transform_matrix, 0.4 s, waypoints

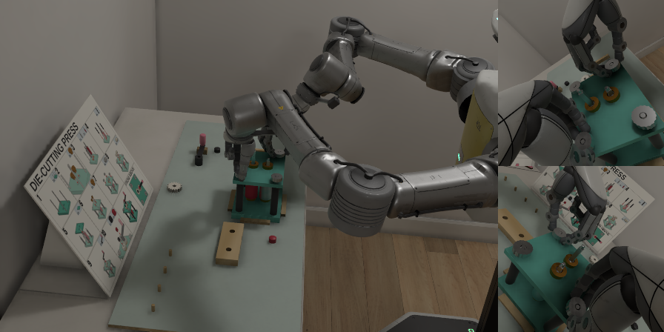R 580 -44 138, -1 1 -100, 96 28 -1, 20, tips 16 33 134, 26 70 135, 7 68 135, -11 43 66. L 666 76 138, 0 2 -100, -19 98 2, 20, tips 16 -34 134, 25 -70 135, 7 -70 135, -11 -43 66. Base. Camera 561 1414 958, 6 -86 -51, -99 -10 5
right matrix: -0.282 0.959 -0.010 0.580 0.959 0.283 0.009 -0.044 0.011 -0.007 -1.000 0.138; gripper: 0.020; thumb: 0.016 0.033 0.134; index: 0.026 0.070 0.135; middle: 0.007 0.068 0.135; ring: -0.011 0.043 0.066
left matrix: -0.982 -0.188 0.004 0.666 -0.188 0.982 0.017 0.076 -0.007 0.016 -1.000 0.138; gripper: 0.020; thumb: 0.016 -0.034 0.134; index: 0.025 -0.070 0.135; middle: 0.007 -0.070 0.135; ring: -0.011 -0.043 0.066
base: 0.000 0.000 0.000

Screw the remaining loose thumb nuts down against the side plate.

right matrix: -0.230 0.973 -0.003 0.581 0.973 0.230 0.002 -0.042 0.002 -0.002 -1.000 0.138; gripper: 0.022; thumb: 0.016 0.032 0.134; index: 0.026 0.072 0.135; middle: 0.006 0.070 0.135; ring: -0.011 0.044 0.068
left matrix: -0.992 -0.127 -0.004 0.667 -0.127 0.992 0.011 0.076 0.003 0.012 -1.000 0.138; gripper: 0.022; thumb: 0.016 -0.033 0.133; index: 0.025 -0.072 0.135; middle: 0.006 -0.072 0.135; ring: -0.011 -0.043 0.068
base: 0.000 0.000 0.001
